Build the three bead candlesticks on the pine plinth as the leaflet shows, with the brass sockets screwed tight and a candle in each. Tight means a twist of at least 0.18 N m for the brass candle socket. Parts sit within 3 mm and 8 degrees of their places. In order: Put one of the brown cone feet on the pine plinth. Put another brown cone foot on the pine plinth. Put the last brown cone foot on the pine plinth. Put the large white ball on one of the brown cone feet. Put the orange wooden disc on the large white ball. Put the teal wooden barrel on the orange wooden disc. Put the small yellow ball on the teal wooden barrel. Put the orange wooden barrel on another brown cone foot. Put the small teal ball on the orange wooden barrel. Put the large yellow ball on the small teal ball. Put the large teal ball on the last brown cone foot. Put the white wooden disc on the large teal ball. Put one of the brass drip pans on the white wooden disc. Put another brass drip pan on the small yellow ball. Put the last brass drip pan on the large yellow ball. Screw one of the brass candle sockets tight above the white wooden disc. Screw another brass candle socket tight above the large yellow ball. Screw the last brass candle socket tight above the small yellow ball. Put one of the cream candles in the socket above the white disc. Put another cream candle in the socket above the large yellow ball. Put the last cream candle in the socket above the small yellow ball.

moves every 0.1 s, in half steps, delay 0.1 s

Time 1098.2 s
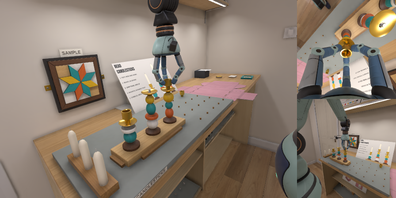C518 R514525381500600500404500528027t500478645i518511645m482510646e564407335

R500500498498382500500
R500500500500380500500
R500500500500382502500t500502499
R500500498500384500500
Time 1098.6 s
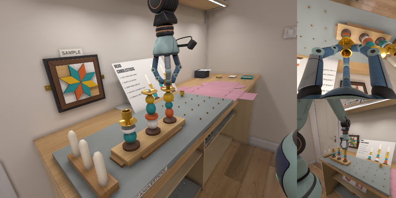C518 R514525381500600500419500442026t500478645i518511645m483510645e564408335

R500500498500382500500m504500499
R500500498500380500500
R500500500500382502500
R500500500500384502500t500502499
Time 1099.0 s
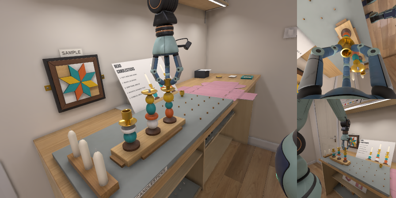C518 R514525381500600500494500400026t500478645i518512645m483510645e563408335

R502500500500400500500t500501500i498498499m503499499
R502502500500448500500t500505499i492493497m508496497
R500502500500482500500t500509496i486490493m513493493
R500502502t500510496m514493493
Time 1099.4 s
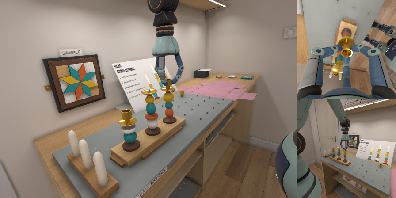C518 R514525381500600500558500418025t500479645i518512645m484509645e564407335

Rt500508497i489491495m512495495
Rt500505498i492492496m510497496
Rt500507497i490491495m511496495
R500502502500520500500t500509496i488490493m514495493
R500502502500564500500
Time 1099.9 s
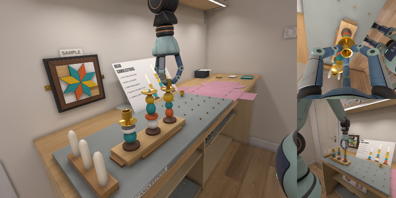C518 R514525381500600500559500419024t500480645i517512645m484508645e564408335

R500502502500602500500
R500502500500618500500
R502502500500618498500
R502504500500620498500i486493493m512493494
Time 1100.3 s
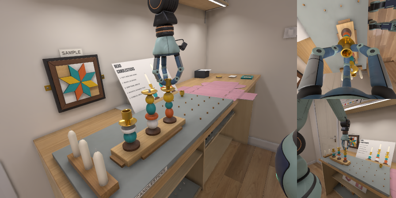C518 R514525381500600500498500400023t500479645i518510645m485510644e564408335

R502504500500620500500
R502502500500618500500
R502502498500618500500
R500504498500618498500i486494494m511492494
